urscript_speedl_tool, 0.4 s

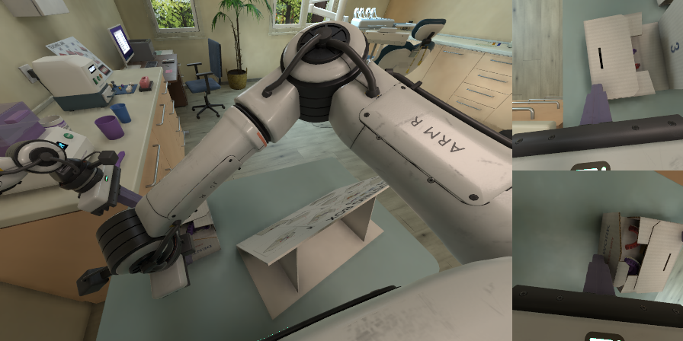R -174 462 149, -9 97 22, -39 -24 89, 0. L -320 447 292, 34 93 17, 42 2 -91, 0. Base. Camera 1368, 0 70 71, 100 0 0

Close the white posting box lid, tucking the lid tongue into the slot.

speedl(in_tool([-0.001, 0.034, -0.031, 0.16, 0.00, -0.01]), a=5) # right
rq_move(254) # right
speedl(in_tool([0.000, 0.000, 0.000, 0.00, 0.00, 0.00]), a=5) # left
rq_move(255) # left
set_base([0.000, 0.000, 0.000])
